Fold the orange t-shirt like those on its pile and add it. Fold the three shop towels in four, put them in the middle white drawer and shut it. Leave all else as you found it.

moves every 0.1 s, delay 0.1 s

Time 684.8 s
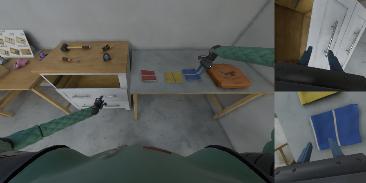C553 R654657416486599491499509600050e679553304 L408723386503546589501589454047e335632253 E500553

L484540515505498501497
L485541516505498501500e531534505
L486539516505498501500e532532508
L491523511
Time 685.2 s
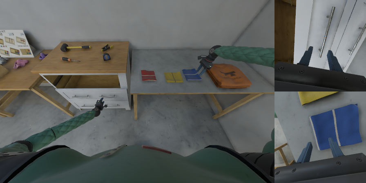C553 R654657416486599491499509600050e679553304 L401741393500539592500592461044e346646252 E500553

L496507503501499500500
hold
hold
hold
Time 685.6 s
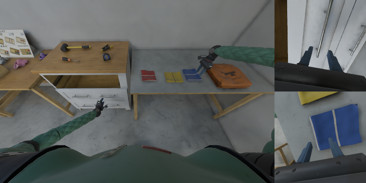C553 R654657416486599491499509600050e678553304 L399745395499537593500593463044e351651253 E500553

hold
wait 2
L499499500
L498499502
hold
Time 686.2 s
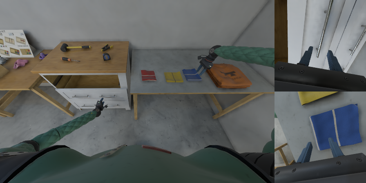C553 R654657416486599491499509600050e678553304 L399745395499538593500593462044e351651253 E500553

hold
L499501502500500500496
L499506514
L499512527500500500492
